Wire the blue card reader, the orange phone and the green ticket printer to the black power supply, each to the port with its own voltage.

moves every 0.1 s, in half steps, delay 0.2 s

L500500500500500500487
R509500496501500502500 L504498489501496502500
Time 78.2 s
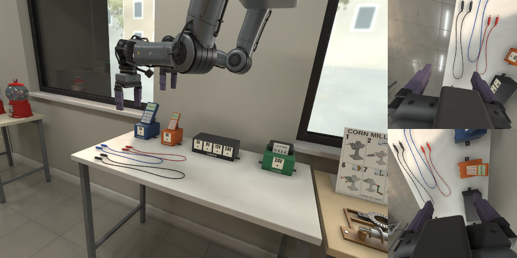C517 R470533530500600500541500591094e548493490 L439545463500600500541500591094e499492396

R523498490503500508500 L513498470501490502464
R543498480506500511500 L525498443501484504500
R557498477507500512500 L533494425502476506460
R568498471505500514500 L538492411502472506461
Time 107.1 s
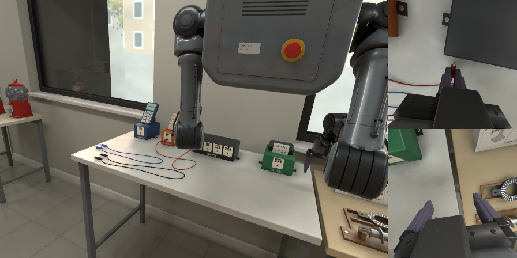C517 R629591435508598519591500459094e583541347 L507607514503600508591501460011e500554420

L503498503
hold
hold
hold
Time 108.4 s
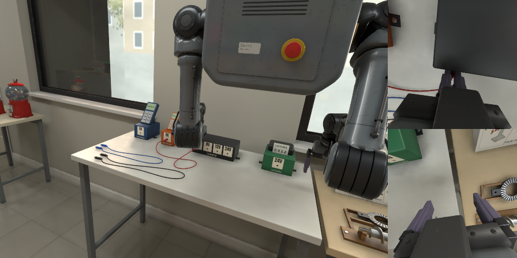C517 R629591435508598519591500459094e583541347 L511607518503600507591500458011e500555425

L512500529
L511500526
hold
hold
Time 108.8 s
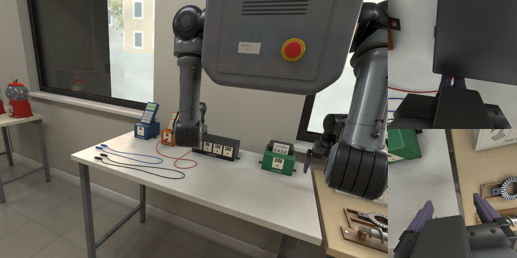C517 R629591434508598519591500459094e583541347 L512608519503600505591500458011e500556428

L507500519
L503500511
L501500504507500498500
L500500500
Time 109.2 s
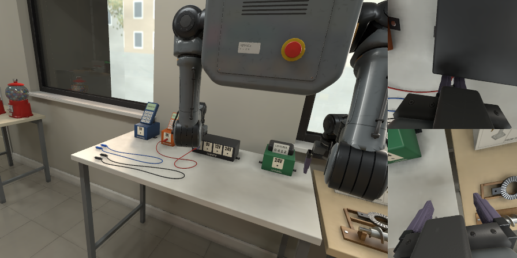C517 R629591434508598519591500459094e583541347 L512608519503600505591500458011e500555427

hold
L500498500
hold
hold
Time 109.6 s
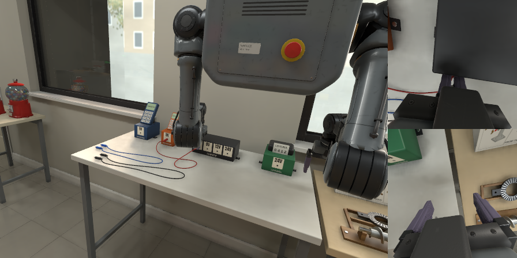C517 R629591435508598519591500459094e583541347 L512608519503600507591500458011e500555425

L498498499500500500517
hold
hold
hold
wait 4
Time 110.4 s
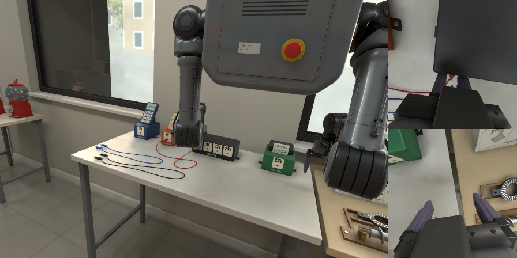C517 R629591435508598519591500459094e583541347 L512607519503600507591500458028e500555425

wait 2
L496486493
L488472486500498500500
L460476488500488500500
L432488497500476500500
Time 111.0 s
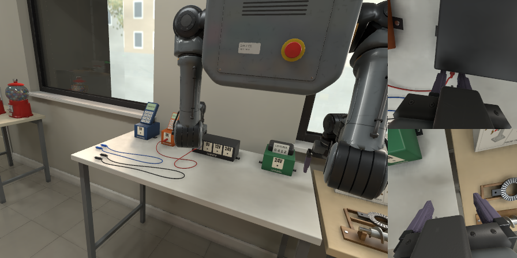C517 R629591435508598519591500459094e583541347 L510604518503600508591500459028e500555424

L415498504500468500500
L408502508500464500500
L406506508500462500500
L405506510502464501500
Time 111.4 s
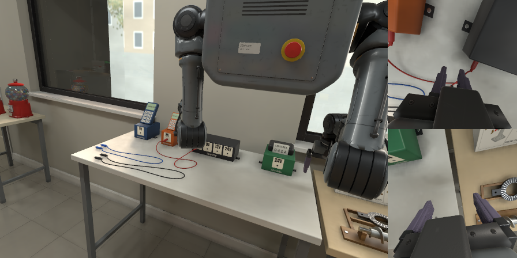C517 R629591435508598519591500459094e583541347 L493603518502600508598500480028e503555424

L405506510499464502500
L403504509499462502500
L404504507499464502500
L406504508500464500500
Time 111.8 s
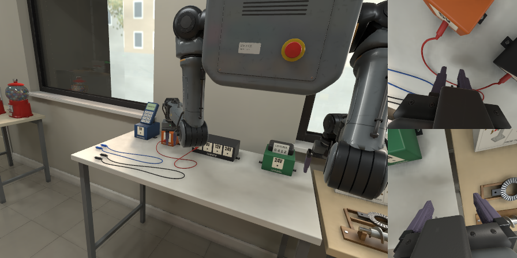C517 R629591435508598519591500459094e583541347 L472604520499600508600500509028e503556430

L404504507502464501500
L404504507501464502500
L404504507499462502500
L405504510499462502500
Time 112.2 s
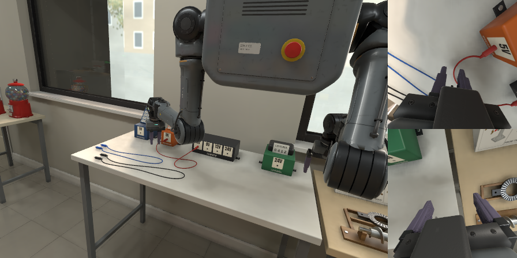C517 R629591435508598519591500459094e583541347 L451606521497600508593500536028e498556438

L406504508499464502500
L406504508500464500500
L404504507500464500500
L406504508499464502500
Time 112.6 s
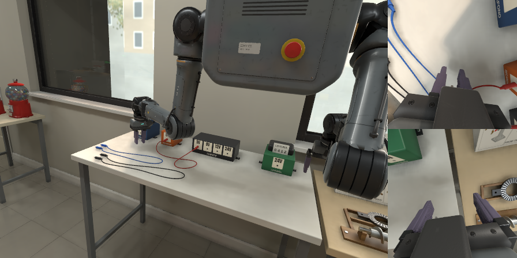C517 R629591435508598519591500459094e583541347 L429607522495600507579500561028e489555448

L406504508499464502500
L404504507502464501500
L404504507502464501500
L408504506499464502500
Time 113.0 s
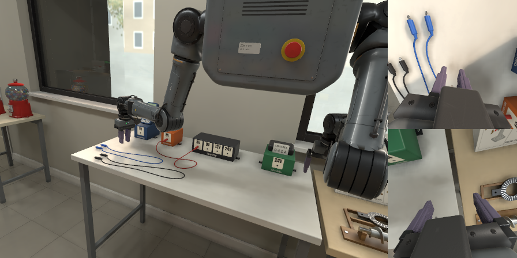C517 R629591435508598519591500459094e583541347 L408608524493600505559500581028e477550458

L421504506499468502500
L434502505500474500500
L453502503500482500500
L472500502499490502500
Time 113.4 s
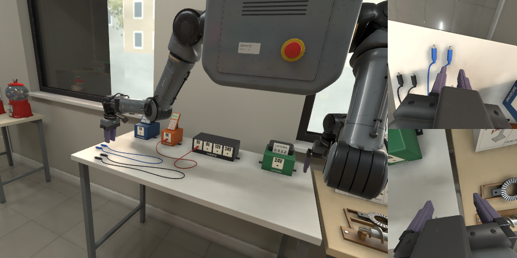C517 R629591435508598519591500459094e583541347 L390609525492600503538500593028e464543468

L490502499
L498500499500498500500
hold
hold
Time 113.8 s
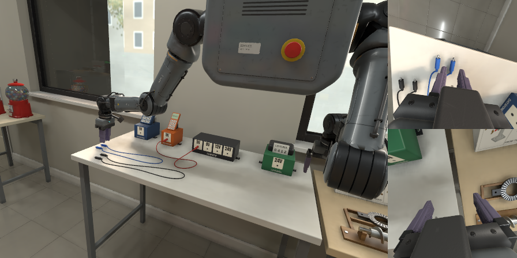C517 R629591435508598519591500459094e583541347 L387609525492600502533501594028e461540470

L498516501
L498532501502500501500
L498534499
L501526498
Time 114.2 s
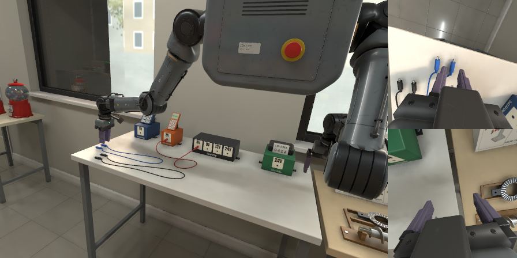C517 R629591435508598519591500459094e583541347 L386612525492600503533500595028e461540471

L500514500
hold
hold
L500500500500500500472
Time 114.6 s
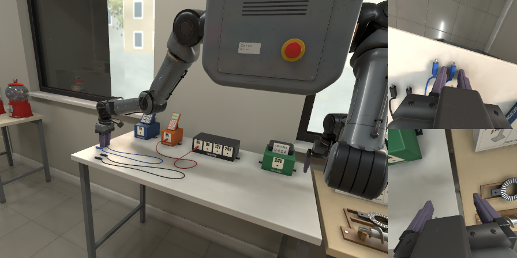C517 R629591435508598519591500459094e583541347 L386616525492600503533500595028e460539471

hold
hold
hold
hold
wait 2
